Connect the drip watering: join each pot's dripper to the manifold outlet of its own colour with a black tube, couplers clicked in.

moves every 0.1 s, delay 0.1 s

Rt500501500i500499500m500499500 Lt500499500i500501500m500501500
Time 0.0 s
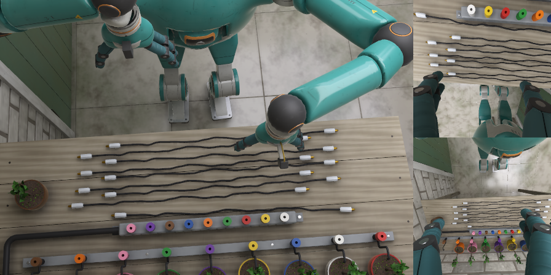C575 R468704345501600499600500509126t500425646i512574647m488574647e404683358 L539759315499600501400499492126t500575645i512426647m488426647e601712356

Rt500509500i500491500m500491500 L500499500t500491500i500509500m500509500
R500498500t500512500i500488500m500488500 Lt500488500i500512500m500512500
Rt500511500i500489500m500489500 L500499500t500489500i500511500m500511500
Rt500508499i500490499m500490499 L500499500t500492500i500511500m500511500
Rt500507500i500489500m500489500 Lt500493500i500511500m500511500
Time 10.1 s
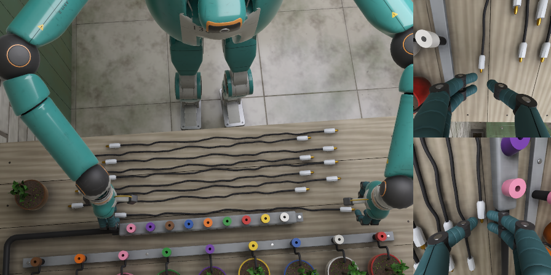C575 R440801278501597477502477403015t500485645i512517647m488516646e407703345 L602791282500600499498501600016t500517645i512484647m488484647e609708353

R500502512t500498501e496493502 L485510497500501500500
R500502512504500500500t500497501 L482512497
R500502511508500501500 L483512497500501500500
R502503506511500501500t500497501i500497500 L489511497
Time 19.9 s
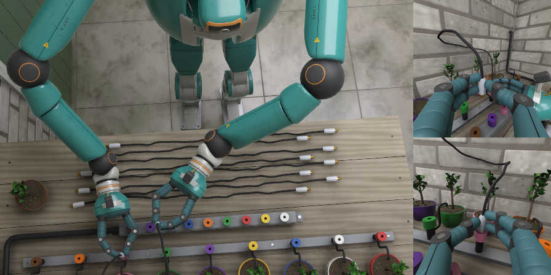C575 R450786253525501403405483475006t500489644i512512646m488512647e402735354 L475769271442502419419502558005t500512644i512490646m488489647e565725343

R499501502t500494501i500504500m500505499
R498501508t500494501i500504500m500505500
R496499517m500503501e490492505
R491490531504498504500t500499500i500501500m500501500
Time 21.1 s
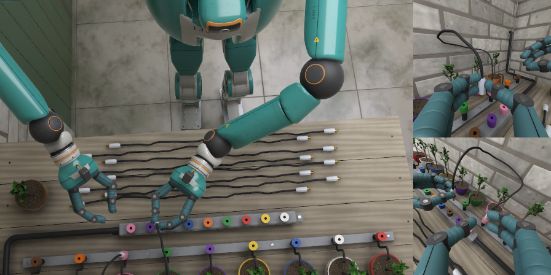C575 R444756275551555434437472428017t500482645i512516646m488516647e383687372 L474768271442502419419502558005t500512644i512490646m488489647e565724343

R482457506518483518500e509472501 L487490503
R469462508517486520500e510476499 L481489504
R456474509517488522500e511483494 L478495506
R448495508515490522500e511491489 L477504505
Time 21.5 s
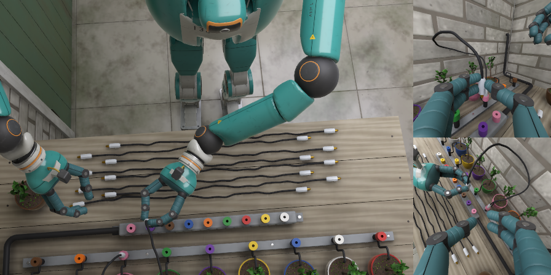C575 R430740280542583463463479410017t500482645i512516646m488516647e387677372 L467764273442502419419502558005t500512644i512490646m488489647e559722344

R448517507513490521500e510499487 L478513503
R461539505511488520500e513507477 L482521500
R477556502511487518500e518513471 L487525497
R489564500510486516500e521519466 L491528495
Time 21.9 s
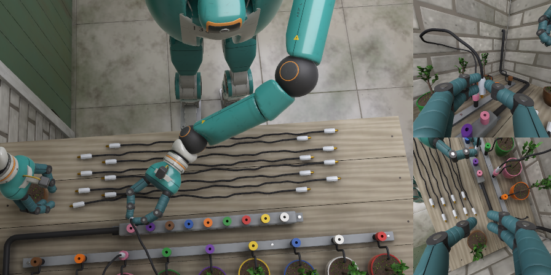C575 R412756283520597485484488402017t500482645i512516646m488516647e393680363 L458772273442502419419502558005t500512644i512490646m488489647e550730347

R495565499509486515500e523524467 L492526492
R497565499507487514500e523528470 L493521491
R500562499505489511500e521530474 L495513493t500475486i500519490m500521490
R500547500503494506500e514524484 L497510497t500476487
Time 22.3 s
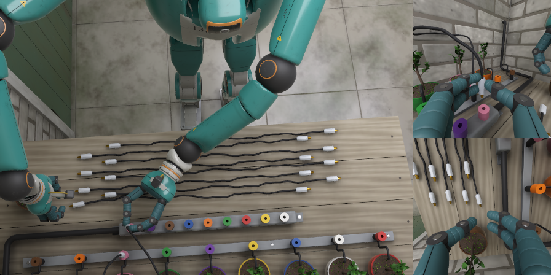C575 R411784282502600498505498400017t500482645i512516646m488516647e402692350 L455781270441501419419502559005t500512644i512490646m488489647e541739353

R500528500 Lt500477487i500518491m500520490
R500509499 L500498499
hold
hold
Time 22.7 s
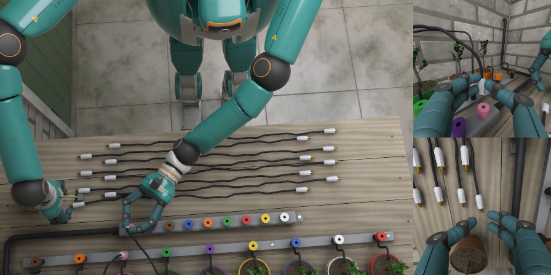C575 R411791283500600499507499400017t500482645i512516646m488516647e404696348 L455782269441501419419502559005t500512644i512490646m488489646e539740354

hold
hold
L499503502498500496500
L498506505497500493500
L498508504
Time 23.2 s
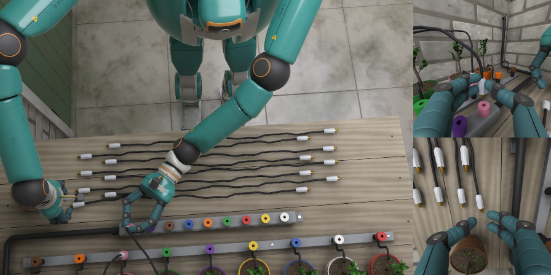C575 R411791283500600499507499400017t500482645i512516646m488516647e404696348 L455784270442503419419508558005t500512644i512490646m488489646e539740354

L499508501
L499509501
L500509500
L500512500
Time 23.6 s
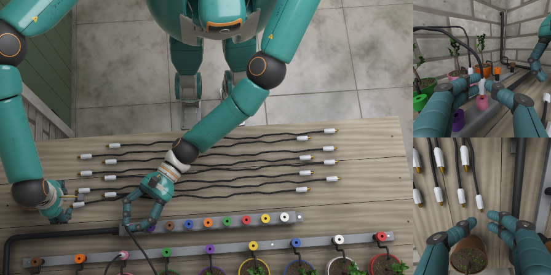C575 R411791283500600499507499400017t500482645i512516646m488516647e404696348 L454787270442503419419509558005t500512644i512490646m488489646e537744357

L500513500
L500509500
L500508501501500499500t500474485i500521489m500522489
Lt500471482i500524487m500525487
